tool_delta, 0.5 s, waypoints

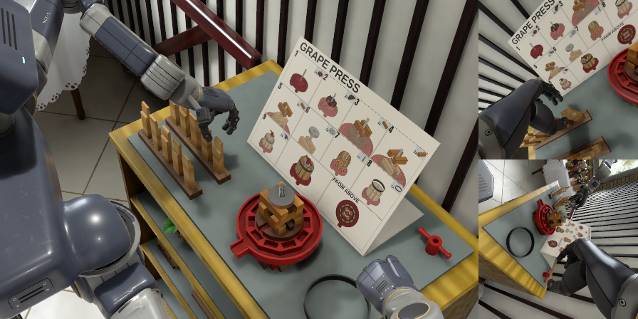R 253 905 500, 46 82 34, -59 0 81, 29, tips 15 16 125, 15 77 125, 6 43 74, -10 41 66, -21 39 60. L -47 984 957, 0 100 0, -82 0 -57, 34, tips 15 -22 124, 24 -71 125, 6 -71 125, -10 -40 67, -22 -39 60. Base. Camera 1143, 0 75 66, 100 0 0

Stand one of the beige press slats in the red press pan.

R501500500500500500501t500500500i500499500m500500499r500500499l500501499 L501499524500500500492t500496500i500504500m500504500r500500500l500500500 B499500500
